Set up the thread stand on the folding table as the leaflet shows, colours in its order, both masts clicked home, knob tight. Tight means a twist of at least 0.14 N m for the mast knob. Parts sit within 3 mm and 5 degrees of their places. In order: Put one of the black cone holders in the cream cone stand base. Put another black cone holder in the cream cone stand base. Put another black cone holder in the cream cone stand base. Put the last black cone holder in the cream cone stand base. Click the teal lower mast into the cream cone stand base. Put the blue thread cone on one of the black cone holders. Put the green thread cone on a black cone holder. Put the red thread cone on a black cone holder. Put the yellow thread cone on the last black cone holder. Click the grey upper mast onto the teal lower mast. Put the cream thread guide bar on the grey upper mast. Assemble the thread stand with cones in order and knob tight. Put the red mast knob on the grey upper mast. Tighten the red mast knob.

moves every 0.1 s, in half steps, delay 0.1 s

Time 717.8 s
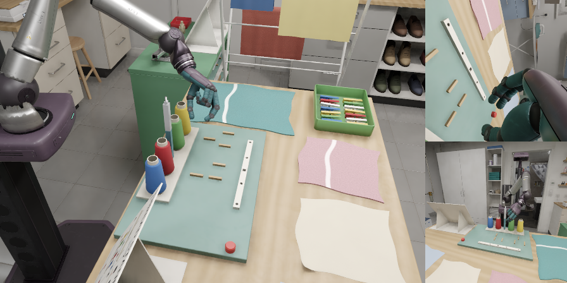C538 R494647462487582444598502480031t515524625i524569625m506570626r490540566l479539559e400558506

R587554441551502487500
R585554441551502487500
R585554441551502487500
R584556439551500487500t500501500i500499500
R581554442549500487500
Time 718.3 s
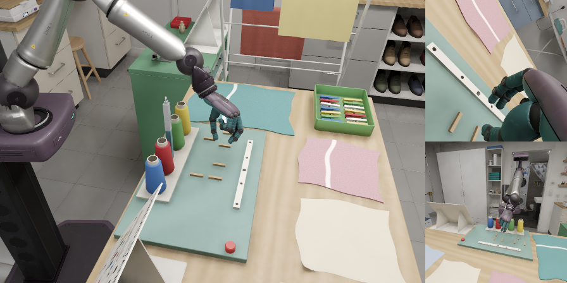C538 R512659452493597475598502479030t515524625i524569625m506569626r490540566l479539560e417560481

R571554447545502487500
R552550461535502488500
R532544475
R513532489512500495500
hold
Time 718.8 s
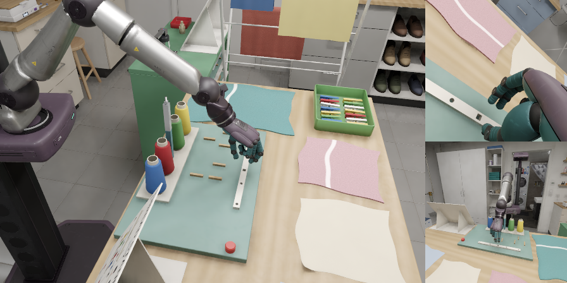C538 R524669444499600499598500478029t515525625i524569625m506569626r490540566l479539560e426567461

hold
hold
hold
hold
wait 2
R498500502
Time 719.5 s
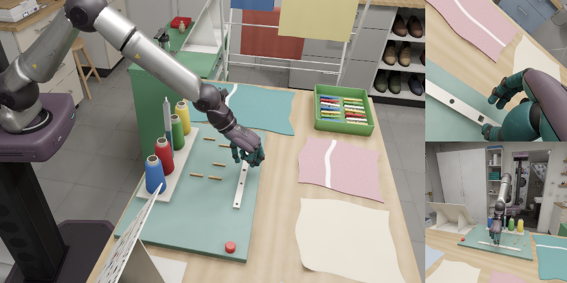C538 R525671444500600500598500478029t515525625i524569625m506569626r490540566l479539560e426567459

hold
hold
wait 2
R498512498
R498524498
R498538498
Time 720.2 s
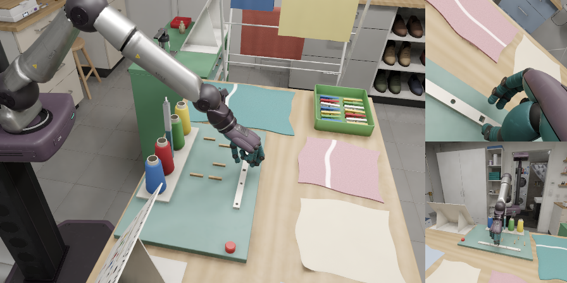C538 R525672444500600500598500479029t515525625i524569625m506569626r490540566l479539560e427568460

R498542498
R498538500
R498530500
hold
hold
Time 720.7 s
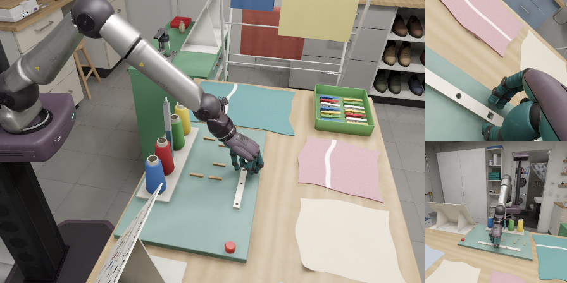C538 R525679444500600500598500479029t515525625i524569625m506569626r490540566l479539560e429572459

R498502498
Rt500506500i500495500m500494500
hold
Rt500506500i500494500m500494500
Rt500507500i500494500m500494500
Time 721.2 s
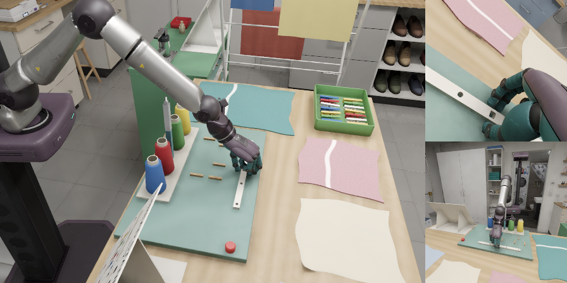C538 R525680444500600500598500478020t515528625i524564626m506563626r490540566l479539560e429572459

Rt500507500i500494500m500494500
Rt500508499i500494499m500495499
Rt500507498i499498499m500498499
Rt501514495i499496498m500495497r500500498l500500498
Rt502521493i498493497m499493496r500500497
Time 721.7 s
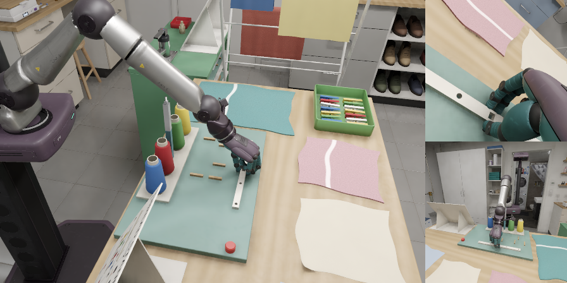C538 R525680444500600500598500478014t515530625i524560625m507560626r490540565l479539559e429572459

Ri499492497m499492496l501500497
R498498500i499491497m499491496r500500497
R496482500r500500497l501501498
R488460501l501500498
R466428505500500500500r500500497l500500498
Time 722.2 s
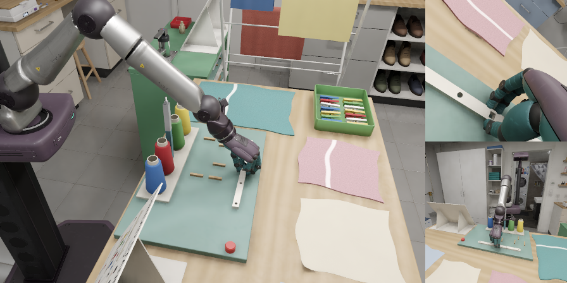C538 R524678444500600500598500478013t515532625i524559625m506559625r490540561l479540555e429571459

R443406512
R421392516r500501497l500500498
R411388519
R407388519r500501498l500501498
R405390519500498502500
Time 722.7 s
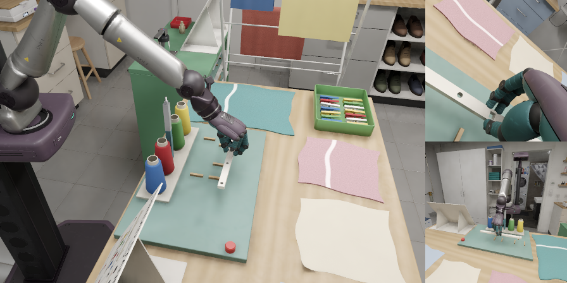C538 R511658447500600500598500479013t515532625i524559625m506559625r490541557l479540552e412555463

R405390519
R405388519r499501499l500501499
R405388519500498500500
R405388519
R405388517
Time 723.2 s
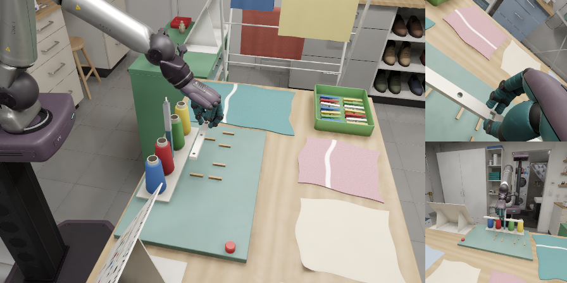C538 R493636452501600500598499480013t515532625i524559625m506559625r490542556l478541551e387543466

R405388517
R405388517
R405394519500498502500
R411432519
R423474516
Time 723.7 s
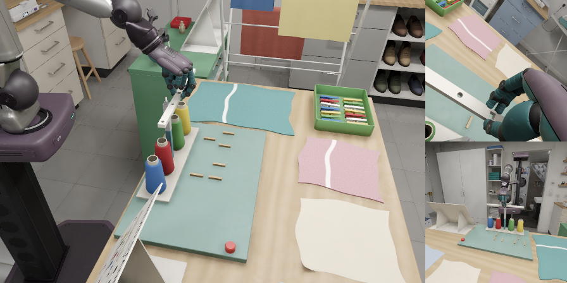C538 R474616456501600500598499480013t515532625i524559625m506559625r490542556l478541551e362539467

R449514509
R472530505500500500500
R490526501
hold
hold
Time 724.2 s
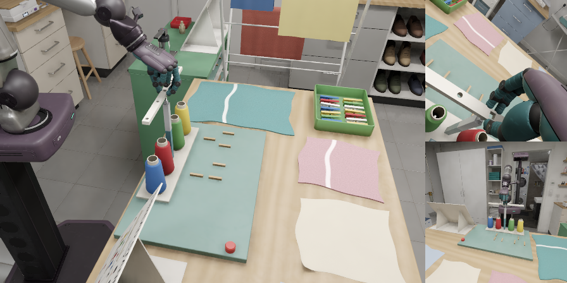C538 R468619457501600500598499481013t515532625i524559625m506559625r490542556l478541551e357539467

hold
R498500498
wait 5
R500500498
R502502498500498500500
R502506498
R502510500502498500500
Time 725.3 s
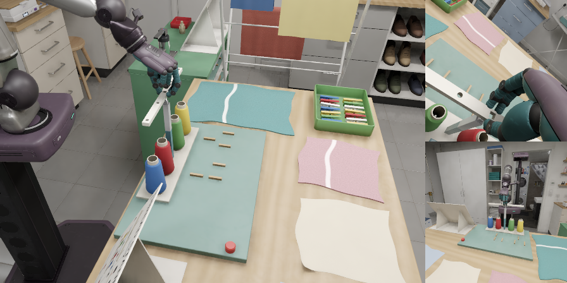C538 R468620457500600500598500481013t515532625i524559625m506559625r490542556l478541551e357539467

R500512500
R498512500
R498512498
R498512498
R498512498
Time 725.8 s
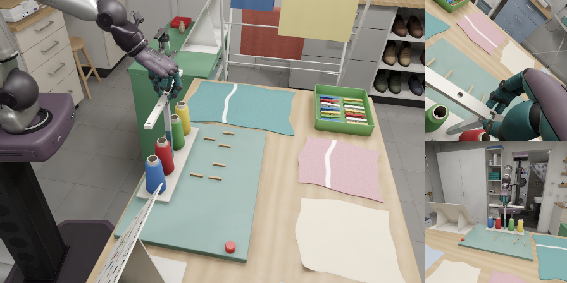C538 R468622457500600501598500482013t515532625i524559625m506559625r490542556l478541551e359539467

R498512498
R498512498
R498514498
R498514498
R498514500
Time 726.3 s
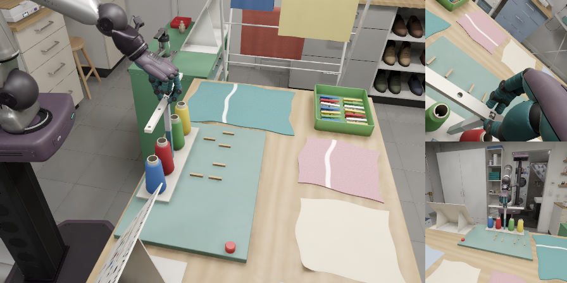C538 R468625457500600501598500482013t515532625i524559625m506559625r490542556l478541551e360539467

R498510500
hold
hold
hold
R498500498t501514496i498493498m500494498r500501500
Rt500505499i499498499m500498499
